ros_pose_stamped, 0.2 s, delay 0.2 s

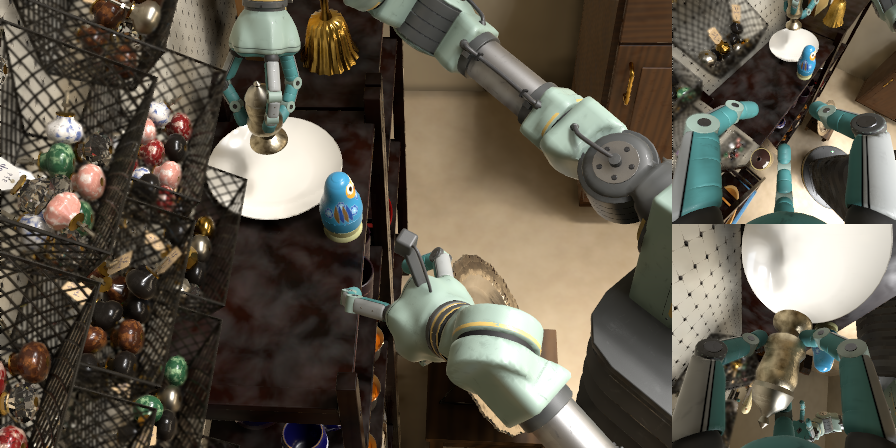R 317 -618 134, 41 35 -84, -62 79 3, 41, tips 0 -30 146, 25 14 146, -25 14 145. L 417 -246 200, -14 -78 -61, -91 -15 39, 65, tips 0 41 146, 35 -21 146, -35 -20 146. Camera 836 264 1176, -35 -51 -79, -76 64 -7
right_pose: {position: {x: 0.3172, y: -0.6183, z: 0.1339}, orientation: {x: -0.310, y: 0.907, z: 0.104, w: 0.264}}
right_gripper: {position: 0.0414}
right_thumb: {thumb_x: 0.0000, thumb_y: -0.0295, thumb_z: 0.1461}
right_index: {index_x: 0.0249, index_y: 0.0135, index_z: 0.1456}
right_middle: {middle_x: -0.0248, middle_y: 0.0137, middle_z: 0.1455}
left_pose: {position: {x: 0.4174, y: -0.2458, z: 0.2000}, orientation: {x: 0.734, y: -0.517, z: 0.187, w: 0.398}}
left_gripper: {position: 0.0653}
left_thumb: {thumb_x: 0.0000, thumb_y: 0.0406, thumb_z: 0.1463}
left_index: {index_x: 0.0354, index_y: -0.0207, index_z: 0.1461}
left_middle: {middle_x: -0.0351, middle_y: -0.0200, middle_z: 0.1462}

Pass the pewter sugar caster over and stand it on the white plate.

right_pose: {position: {x: 0.3128, y: -0.6283, z: 0.0713}, orientation: {x: -0.313, y: 0.905, z: 0.102, w: 0.269}}
right_gripper: {position: 0.0266}
right_thumb: {thumb_x: 0.0000, thumb_y: -0.0235, thumb_z: 0.1436}
right_index: {index_x: 0.0187, index_y: 0.0097, index_z: 0.1435}
right_middle: {middle_x: -0.0190, middle_y: 0.0100, middle_z: 0.1434}
left_pose: {position: {x: 0.4169, y: -0.2459, z: 0.2002}, orientation: {x: 0.734, y: -0.517, z: 0.187, w: 0.398}}
left_gripper: {position: 0.0657}
left_thumb: {thumb_x: 0.0000, thumb_y: 0.0405, thumb_z: 0.1463}
left_index: {index_x: 0.0350, index_y: -0.0207, index_z: 0.1461}
left_middle: {middle_x: -0.0353, middle_y: -0.0202, middle_z: 0.1462}
